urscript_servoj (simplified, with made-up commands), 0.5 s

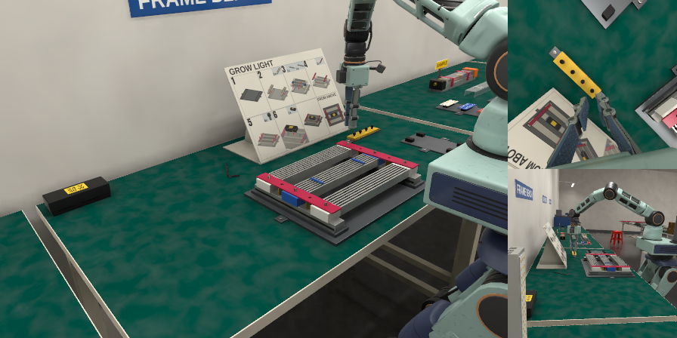R joints 1 59 -39 77 40 59 -109, 573 -242 865, 0 2 -100, -87 49 1, 20. Torso joints 371. Base. Camera -203 784 1302, 71 -56 -43, -64 -77 -5
servoj([0.0254, 1.0272, -0.6851, 1.3489, 0.7031, 1.0241, -1.9032])
rq_move(218)
set_torso([0.371])
set_base([0.000, 0.000, 0.0000])

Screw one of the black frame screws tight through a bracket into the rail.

servoj([0.0458, 1.0186, -0.6808, 1.3723, 0.7007, 1.0098, -1.9324])
